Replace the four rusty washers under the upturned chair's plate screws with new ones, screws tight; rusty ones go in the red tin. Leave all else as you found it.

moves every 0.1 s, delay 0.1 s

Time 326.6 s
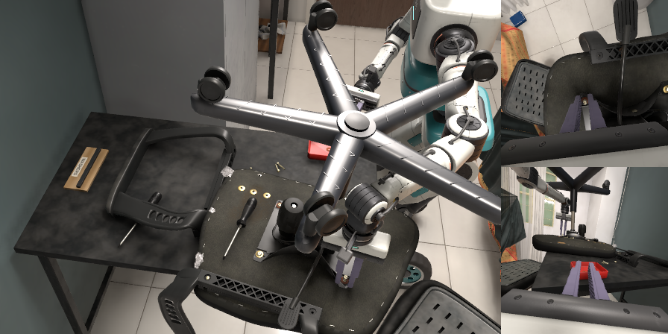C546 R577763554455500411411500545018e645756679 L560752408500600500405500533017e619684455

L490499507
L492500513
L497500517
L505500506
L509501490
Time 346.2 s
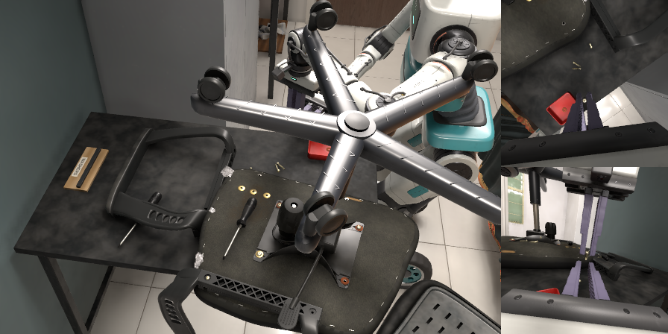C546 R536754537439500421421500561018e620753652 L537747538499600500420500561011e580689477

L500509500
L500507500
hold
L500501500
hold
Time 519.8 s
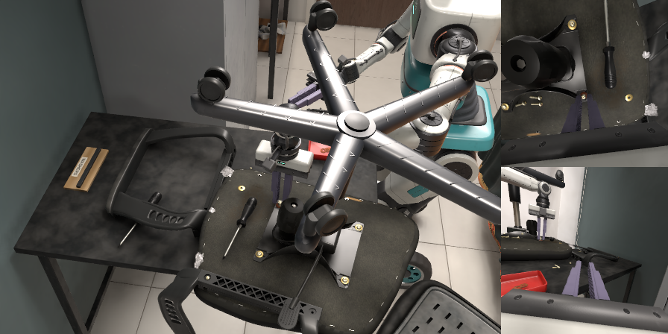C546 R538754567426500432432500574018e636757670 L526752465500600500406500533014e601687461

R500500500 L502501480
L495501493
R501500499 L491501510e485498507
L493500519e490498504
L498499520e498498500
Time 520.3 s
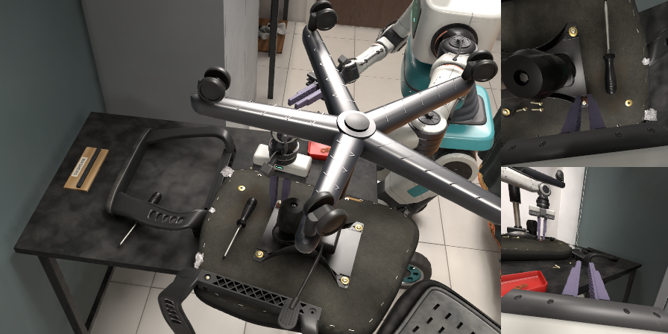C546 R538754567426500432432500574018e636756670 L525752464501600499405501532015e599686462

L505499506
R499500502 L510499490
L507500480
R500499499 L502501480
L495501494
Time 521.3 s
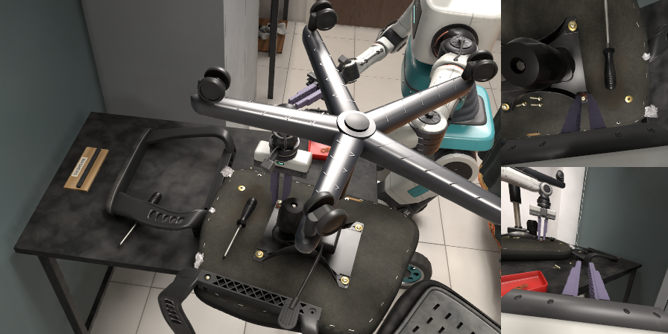C546 R538754567426500432432500574018e636757670 L525752466501600499405501533014e600686462

L500500495
L501500497
hold
hold
L500498499
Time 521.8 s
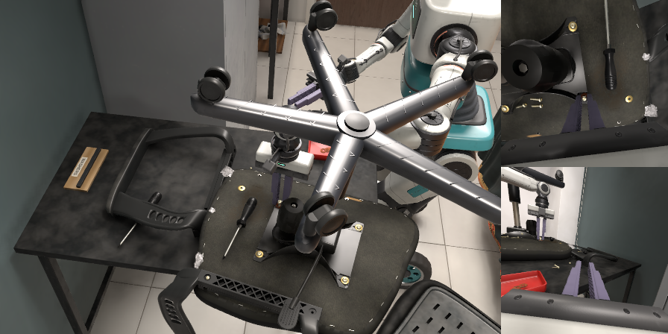C546 R538754567426500432432500574018e636757670 L526752465499600500406499533014e601686461

L499497499
L493497500
L489499502
L492500509
L497500513
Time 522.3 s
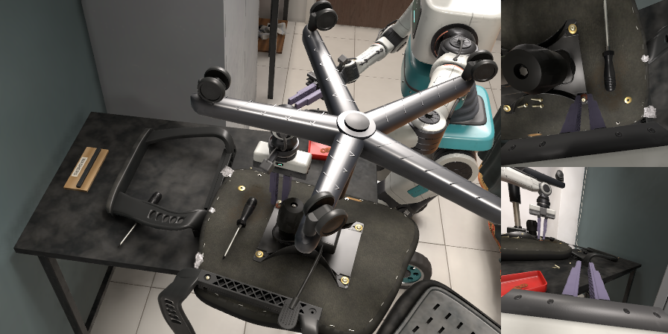C546 R538754567426500432432500574018e636757670 L525751464501600499405501532016e599686462

L505500504
L510499490
L508500480
L502501480
R501500499 L495502492
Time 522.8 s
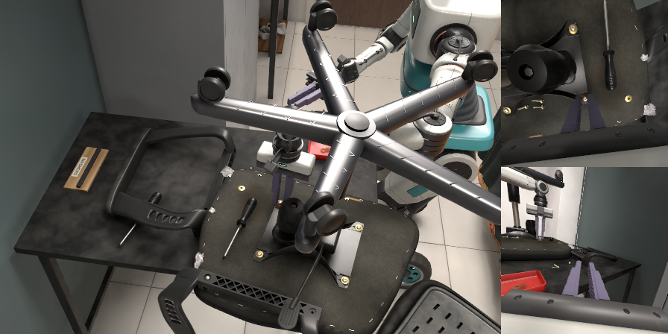C546 R537754568426500433433500574018e636757670 L525751462498600502406498534015e602686461

R501500498 L491502508
L493501519
R500500501 L499500520
L506500506
R499500502 L510499490
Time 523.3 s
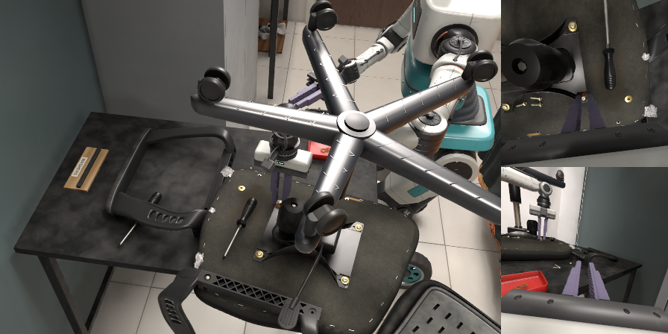C546 R538754567426500432432500574018e636757670 L526752466500600500406500533014e601687461

L508500481
R500500499 L503501480
L495502493
L490502508
R500500499 L493501518
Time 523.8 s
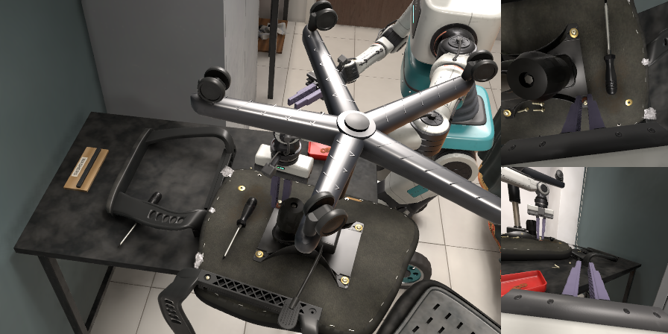C546 R538754567426500432432500574018e636757670 L524752462500600500405500533015e599687462

R500500500 L499500520
R500500501 L506499507
R500500502 L510499493
L505500492
R500500499 L499501497
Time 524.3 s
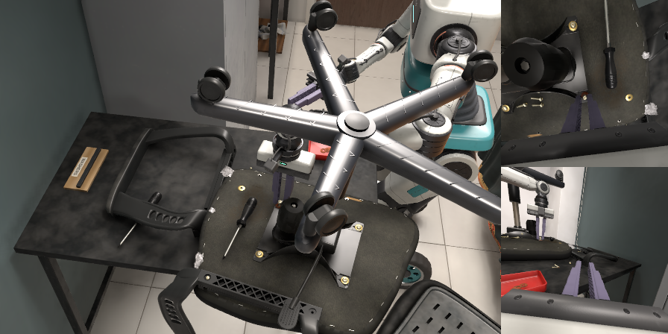C546 R538754567426500433433500574018e636757670 L526752465499600500406498534015e602687461

L498501499
L499501500
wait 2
L500500500500500500503
hold
L499499500
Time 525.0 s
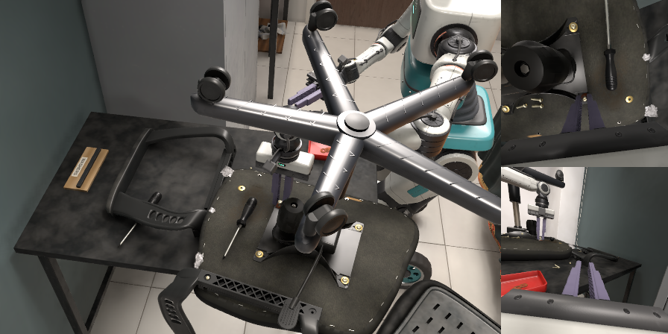C546 R538754567426500432432500574018e636757670 L526752464499600500406499533014e601687461

L499497498
L499497497499500499500e497496501
hold
L499500500500500500500
hold
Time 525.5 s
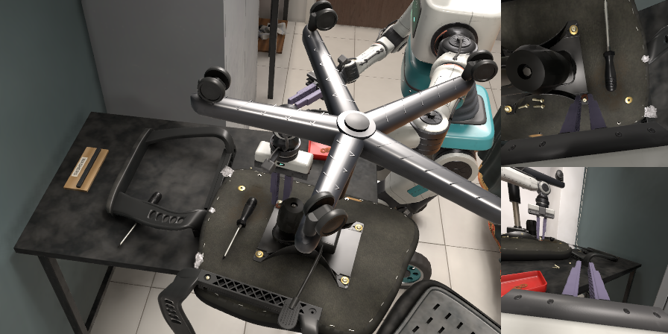C546 R538754567426500432432500574018e637756669 L525751464500600499406500533017e600686462

hold
hold
L500500500500500500490
hold
hold
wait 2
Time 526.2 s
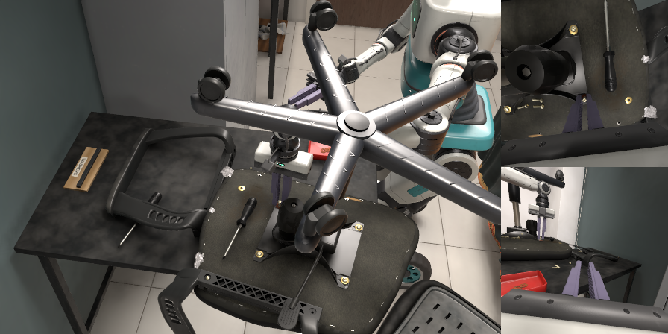C546 R538754567426500432432500574018e637756669 L525751464500600500406500533011e600686462

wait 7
L500498500
L500497500
L500494500
L500490500
L500489500
hold
hold
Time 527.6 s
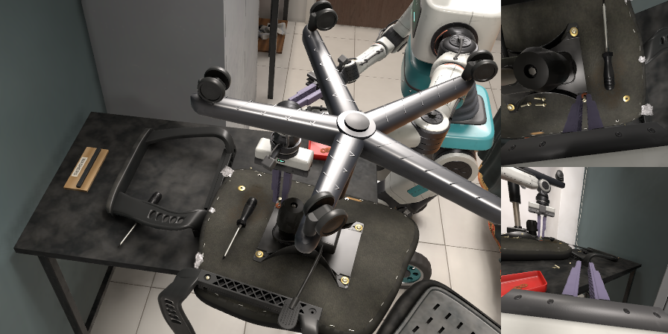C546 R538754567426500432432500574018e637756669 L525748464500600500406500533011e600685462

L500500500
hold
R500500493500499500500 L500499500
R499499480500496500500 L500497500
R498499468500494500500 L502497508500501500500
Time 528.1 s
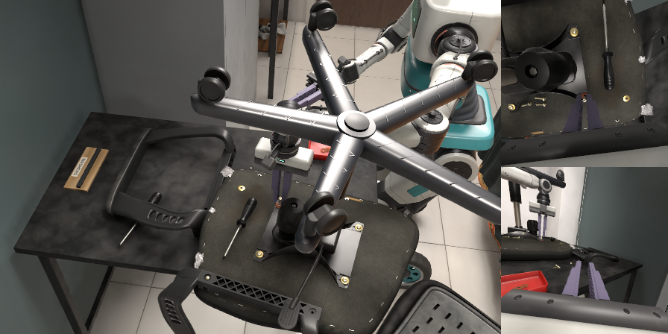C546 R538754565427500431431500573018e636756669 L525748464500600500406500533011e600685462

R497500462500494500500 L504498522500503500500
R498500459500493500500 L507499535500504500500
R498499458500493500500 L508499542500505500500
R498499463500494499500 L508499545501506499500
R499500471500495499500 L508499547501506499500
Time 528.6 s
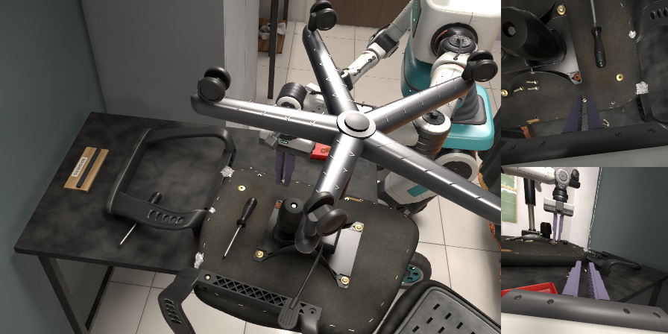C546 R537754543436499423423500564018e625754657 L528747480499600499408500539011e601685461

R499500483501497500500 L509499547501505500500
R500500493e494498498 L509498546501505500500e490497505
Re497502501 L508498546501506500500
L508498546500506500500
L509499546500506499500
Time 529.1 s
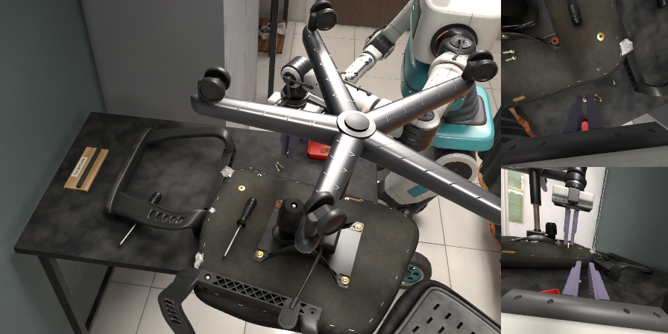C546 R537754536439500421421500561018e620753652 L532746506499600499413500549011e596685464

L508499546501506499500e480498513
L508499546501506500500e480497515
L508498546501505500500e478499517
L507499541501505500500e480500517
L505499532500504500500e486498515
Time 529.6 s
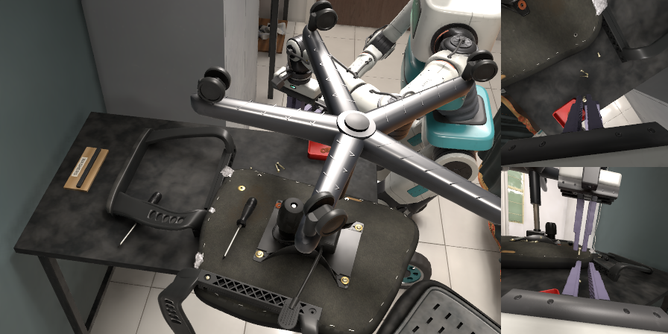C546 R536754537439500421421500561018e621752652 L537745533500600500419500559011e582685474

L504502519500502500500
L502506508501501500500
L500509502
L500510499
L500508499
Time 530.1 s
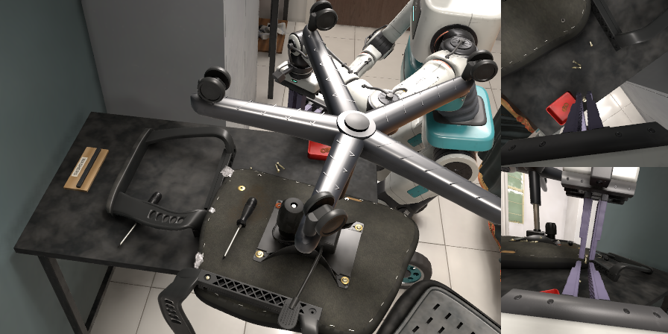C546 R536754537439500421421500561018e620753652 L538749538500600500421500561011e580686476

L500504500
L500502500
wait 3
R500500500500500500482
hold
hold
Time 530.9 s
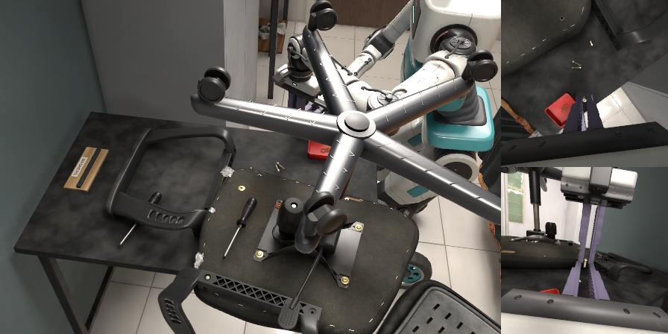C546 R536754537439500421421500561018e620753652 L538750538500600500421500561011e580686476

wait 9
L500500500500500500512
hold
hold
hold
hold
hold
hold
hold
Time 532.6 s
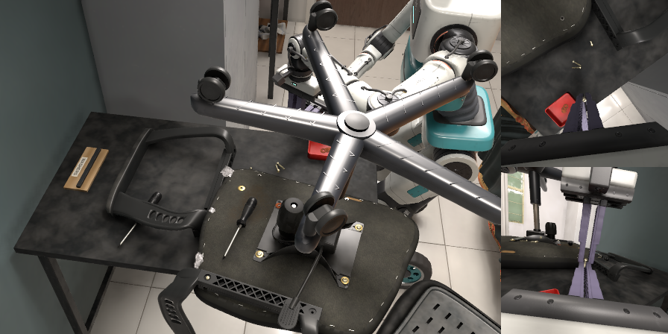C546 R536754537439500421421500561004e620753652 L538750538500600500421500561014e580686476

hold
hold
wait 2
L500495500
L500485500
L498484491500499500500
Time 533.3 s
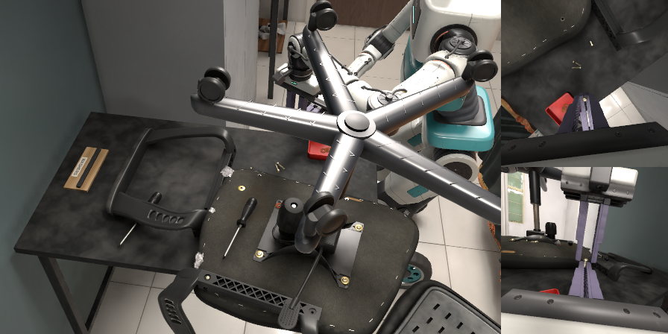C546 R536754537439500421421500561004e620753652 L538748538500600500421500561023e580686476

L495493475500497500500
R501500507500501500500 L493501459500495500500
R501500520500503500500 L491503451500494500500
R502501532499505500500 L491503448500493500500
R502501539499506500500 L491503447499493500500
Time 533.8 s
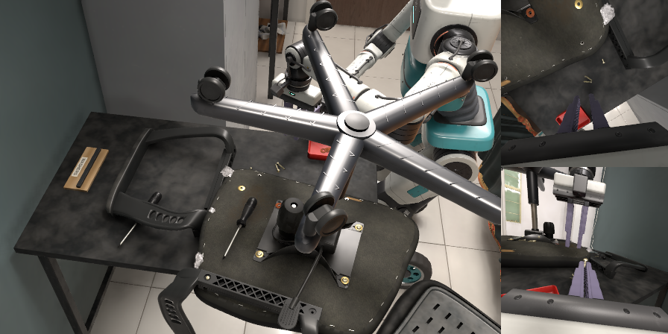C546 R537754542437500422422500563004e622753655 L535746519500600501416500554023e588686469

R502501541500507500500 L491503447499493500500
R502500542500507500500 L490503447499493500500
R502500537499506500500 L490503447500494500500e515498490
R501500528499505500500 L491503447500494500500e512498493
R500500517500504500500 L491503447499493500500e509499494
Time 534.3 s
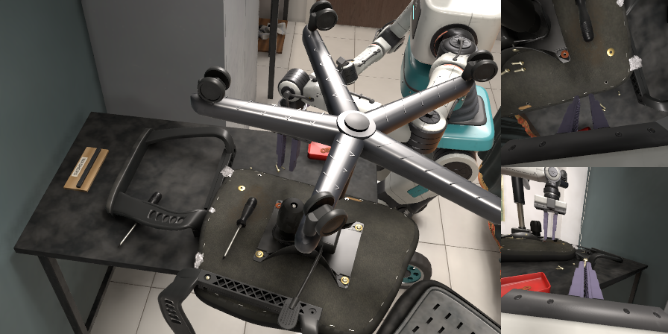C546 R538754565428500431431501572004e635756669 L529748487500600501409500542023e600686462

R500501507 L490504448499493501500e505500497
L491503454499494501500e502500498
L494502464499496500500e499500500
L496501478499497500500
L498500491
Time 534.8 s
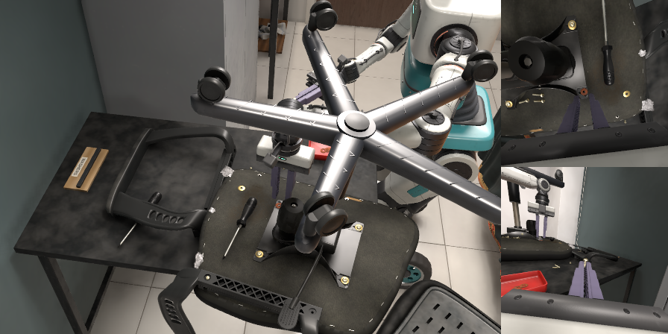C546 R538754567426500432432501574004e636757670 L526749465500600501406500533023e601686461

L499500498
hold
hold
L498504500
L497508500
L497508500
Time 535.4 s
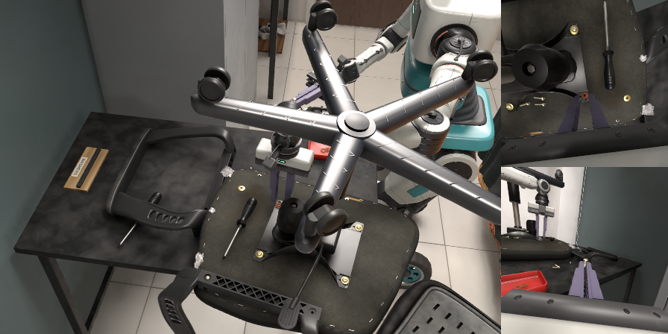C546 R538754567426500432432501574004e636757670 L525750464500600500405500533023e600686462

L499506500
L501504500
L503502499
L502502499
L501504500
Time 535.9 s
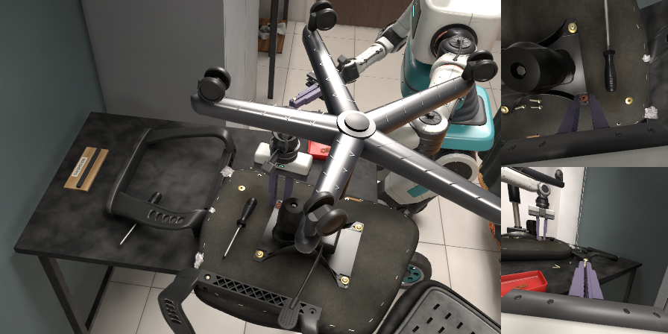C546 R538754567426500432432501574004e636757670 L525753464500600500405500533023e600686462

L500504500
L500503500
hold
hold
L500502500500500500491
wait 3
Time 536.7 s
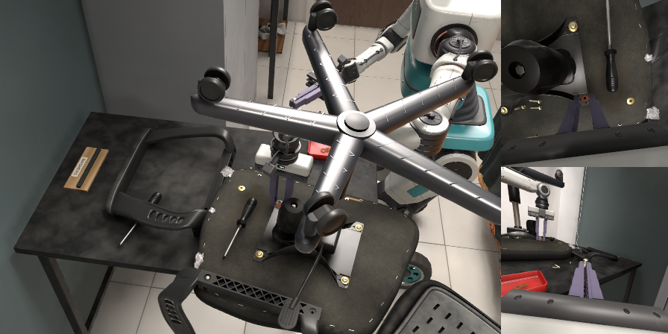C546 R538754567426500432432501574004e636757670 L525754464500600500405500533023e601686461

hold
hold
hold
L499502500500500500495
hold
hold
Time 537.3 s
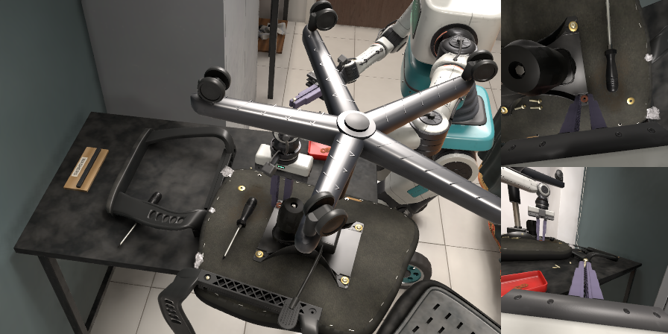C546 R538754567426500432432501574004e636757670 L525754464500600500405500533017e600686462

L500501500
L500499500
L500494499
L500487499
L504486508
L510490522499499500500
L516494535498498500500
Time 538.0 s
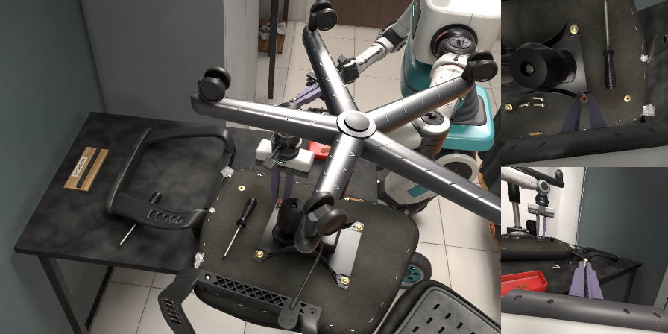C546 R538754567426500432432500574004e636757670 L527749467500600500405500532017e602686461

L520496543499496500500
L523498545500496499500
L524501546500496498500
L525504546500495497500
L525507547501495496500
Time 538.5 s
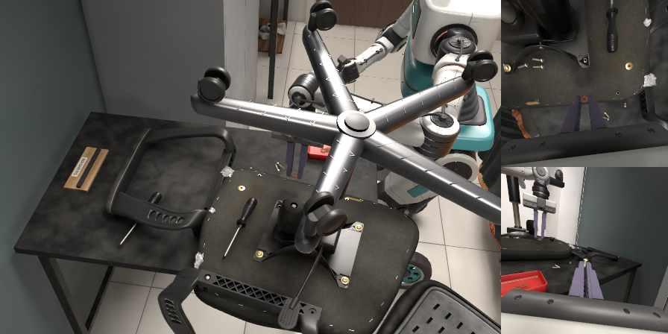C546 R538754567426500432432500574004e636757670 L537748488500600497404501526017e605686459

L525510546502495496500e491499503
L525512545502495496500
L524514544502495496500
L525518543502496496500
L524520542502495496500
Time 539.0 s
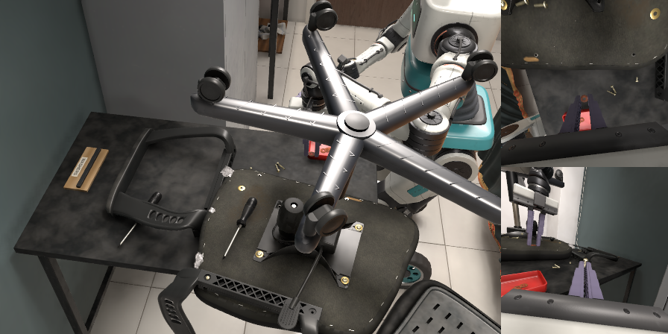C546 R538754567426500432432500574004e636756670 L551754515508600499402508516017e598687463

L524521541502495496500e482506511
L520521536501495497500e483503510
L515517526500496499500e486505510
L509511516500497500500
L504505506
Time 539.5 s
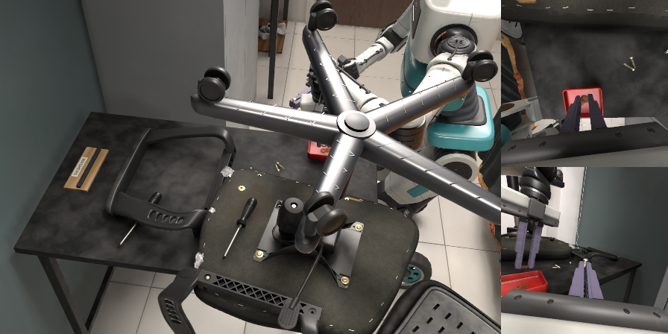C546 R538754567426500432432501574004e636757670 L561764533512599501401512509017e590690468

hold
L500500500
hold
L500503500
L499508500
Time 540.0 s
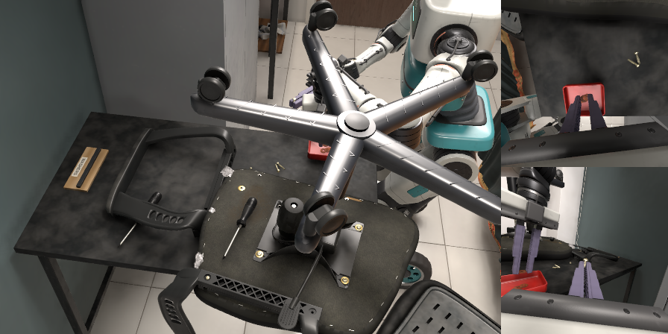C546 R538754567426500432432501574004e636757670 L562766535512599501401512507017e590690468

L499512500
L500513500
L500512500
L499510500
L500506500
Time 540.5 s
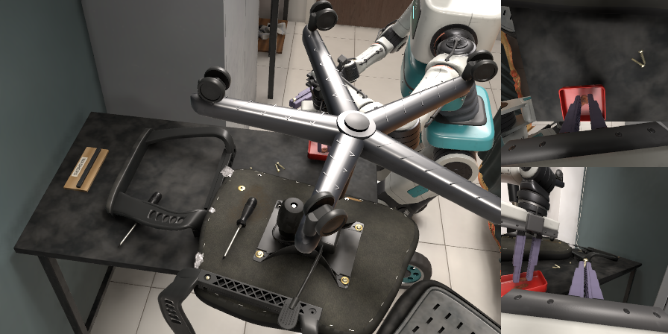C546 R538754567426500432432501574004e636757670 L562772535512599501401512507017e589692469

L500503500
hold
hold
hold
L500500500500500499510
L500500500500500499508
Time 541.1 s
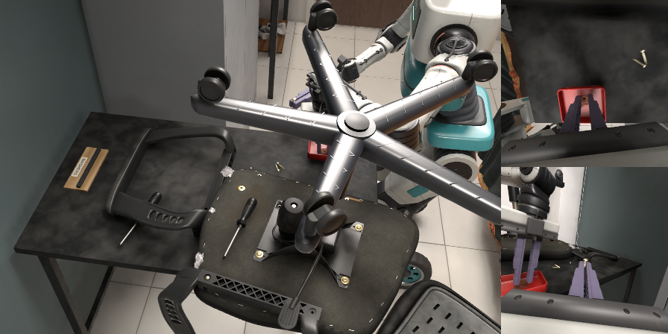C546 R538754567426500432432500574004e636757670 L562773535513599501401513507017e589693469

hold
hold
hold
hold
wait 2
L500492500
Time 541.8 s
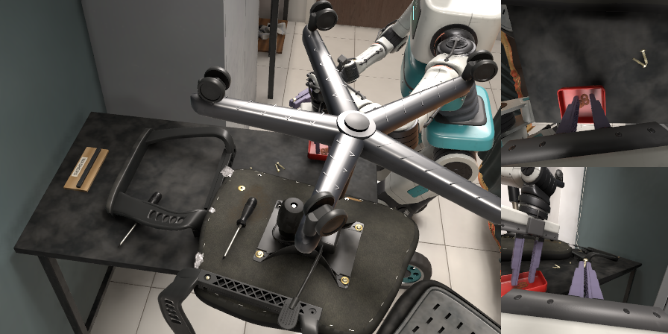C546 R538754567426500432432501574004e636757670 L562773535513599501401513507025e589693469

L500478500
L494471496500501501500
L481474489500503501500
L469478482500505501500
L463479476499505502500
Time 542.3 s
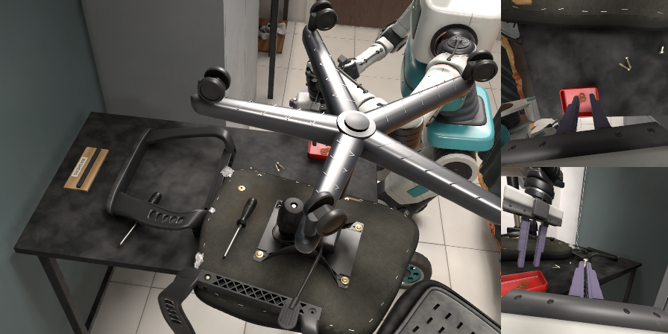C546 R538754567426500432432501574004e636757670 L555760530511599501401511512025e590689468

L460479472498505504500
L460480469497505504500e497490501
L459483468497505504500
L459485467497505505500
L459488466497505505500
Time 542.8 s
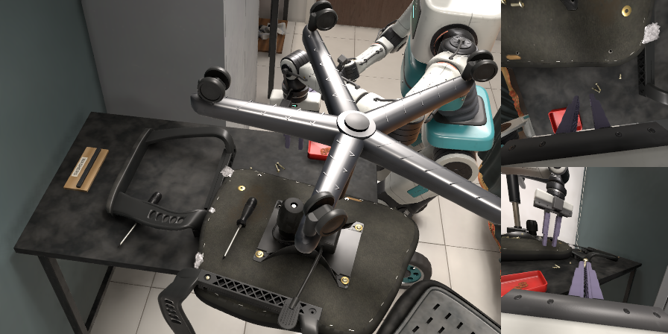C546 R538754567426500432432501574004e636757670 L533750513504600496402505521025e588686469

L459490465497505504500
L460493464498504503500
L461496463499504503500
L463499461499505503500
L464503461499505502500
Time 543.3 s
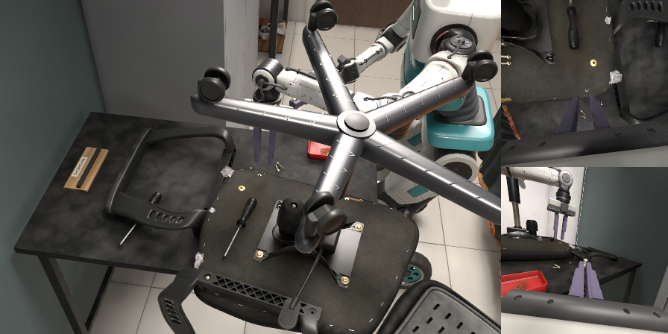C546 R538754567426500432432501574004e636757670 L513746495500600494404501528025e584685472

L468505465500503501500
L476505472500502501500e486498515
L486504482e491497511
L493502493499501501500
L498501499
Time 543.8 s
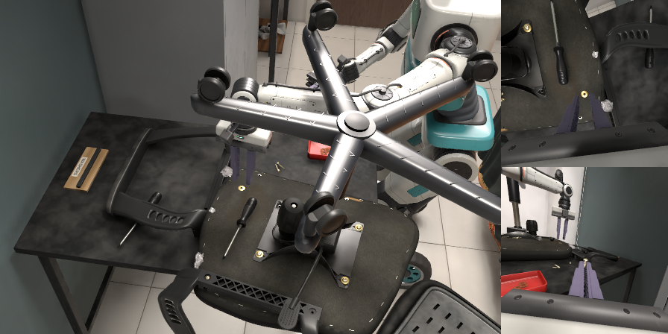C546 R538754567426500432432501574004e636757670 L501748480499600495406501533025e577685480

hold
hold
L500506499
L500511498500499501500
L500511499
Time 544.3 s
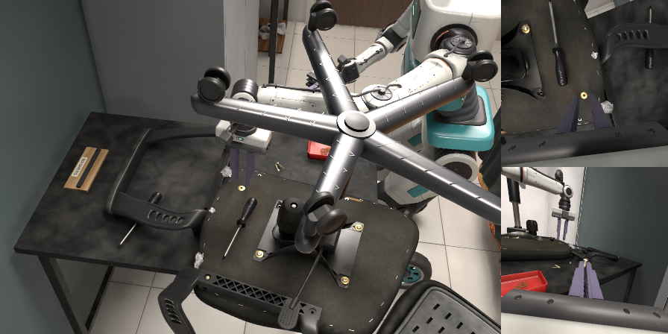C546 R538754567426500432432501574004e636757670 L500751480498600494405500532025e577686479

L500508500
L500506500
L500506499
L500505499
L500504500
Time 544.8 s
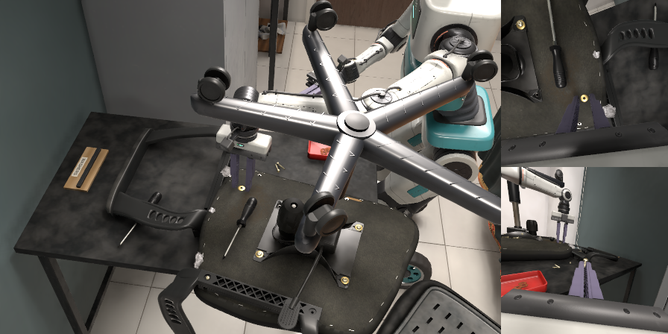C546 R538754567426500432432500574004e636757670 L501754479497600494405499532025e577687479

L500503501
hold
hold
L500503500500500500488
hold
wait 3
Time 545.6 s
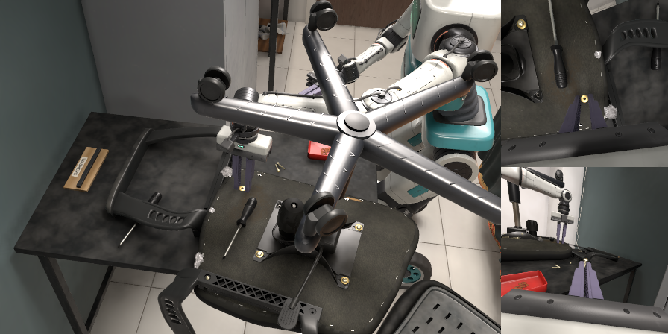C546 R538754567426500432432500574004e636757670 L501755479497600494405499532018e577687479

hold
hold
L500503500500500500495
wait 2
L500501500
L500498500
L500493500
L500486500
L504485496503502500500
